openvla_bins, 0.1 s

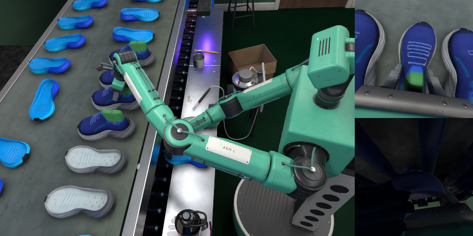R -193 200 1437, -63 38 67, -15 79 -59, 90. L -264 -110 1152, -32 51 79, 17 -79 58, 54. Base. Camera 1920, -11 -61 -78

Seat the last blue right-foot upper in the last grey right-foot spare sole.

128 128 128 128 128 128 185 128 128 128 128 128 128 102 128 128 128
